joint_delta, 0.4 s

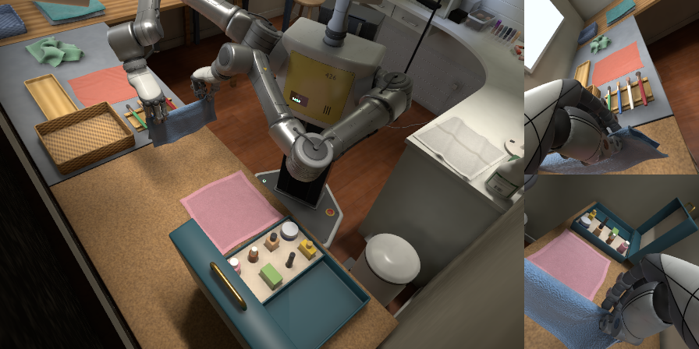R joints 112 108 -106 126 128 -54 -37, 474 -377 246, 1 0 -100, 42 91 0, 3, tips 17 44 134, 25 67 134, 7 60 136, -11 47 60. L joints 88 2 -59 115 70 -75 34, 309 -300 244, 0 0 -100, 8 100 0, 1, tips 19 -50 133, 26 -68 135, 6 -68 134, -11 -46 60. Torso joints 642. Base. Camera 1119 235 1016, -61 -23 -76, -46 88 11

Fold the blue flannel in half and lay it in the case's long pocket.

R500499500501499500502497t501511496i500499500m499493497r500500500 L499501500501500500500499t500493497i499505499m500501499r500500500 B499500507
